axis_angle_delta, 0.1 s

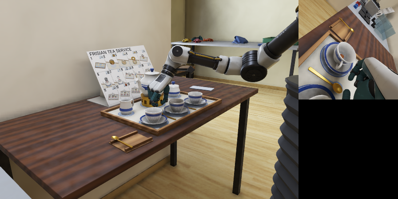R 522 -426 51, 7 -9 -99, 69 72 -2, 11, tips 17 28 106, 18 65 108, 7 43 72, -10 41 63, -22 40 57. Base. Camera 518 592 396, 4 -95 -30, -100 -4 -2

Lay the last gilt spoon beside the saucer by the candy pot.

position: 0.0 0.0 0.6; rotation: 0.49 0.86 0.13 0.1; gripper: 1.1; thumb: 0.0 0.0 0.0; index: 0.0 0.1 0.0; middle: 0.0 0.0 0.2; ring: 0.0 0.0 0.2; little: 0.0 0.0 0.1
base: 0.0 0.0 0.0
